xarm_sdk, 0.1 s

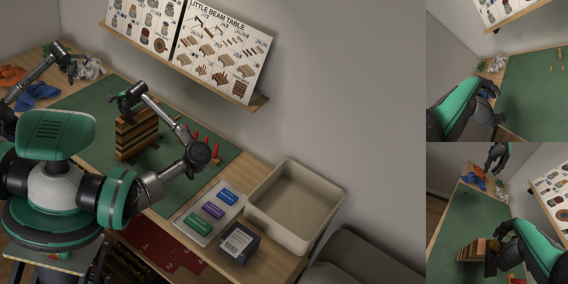R 519 -61 1084, 4 -1 -100, 78 62 3, 40, tips 15 19 124, 24 74 125, 6 74 125, -10 41 64, -22 40 58. L 615 207 1125, 1 0 -100, -96 -29 0, 40, tips 15 -19 125, 23 -74 125, 6 -75 125, -10 -40 66, -22 -39 60. Base. Camera -799 -521 2232, 74 5 -67, 19 -97 14
right.set_servo_cartesian([519.0, -60.9, 1084.4, 178.3, 1.9, 128.2])
right.set_gripper_position(357)
right.move_thumb(14.8, 19.0, 124.1)
right.move_index(23.7, 74.1, 125.3)
right.move_middle(6.0, 74.4, 124.7)
right.move_ring(-10.0, 41.4, 64.4)
right.move_little(-21.6, 39.7, 58.1)
left.set_servo_cartesian([615.4, 206.5, 1124.9, -179.7, -0.3, -73.4])
left.set_gripper_position(355)
left.move_thumb(15.1, -19.2, 124.6)
left.move_index(23.4, -73.9, 125.4)
left.move_middle(6.4, -74.6, 124.8)
left.move_ring(-9.9, -40.3, 65.7)
left.move_little(-21.6, -39.1, 59.7)
base.move(0.0, 0.0, 0.0)

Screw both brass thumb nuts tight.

right.set_servo_cartesian([519.3, -60.9, 1088.0, 178.3, 1.9, 128.2])
right.set_gripper_position(356)
right.move_thumb(14.7, 19.1, 124.1)
right.move_index(23.7, 74.0, 125.3)
right.move_middle(5.9, 74.5, 124.7)
right.move_ring(-9.9, 40.3, 65.4)
right.move_little(-21.4, 39.8, 58.2)
left.set_servo_cartesian([612.4, 204.3, 1127.4, -179.7, -0.3, -73.4])
left.move_thumb(15.6, -19.6, 124.6)
left.move_index(23.4, -73.9, 125.3)
left.move_middle(6.3, -74.6, 124.8)
left.move_little(-21.4, -39.1, 59.8)
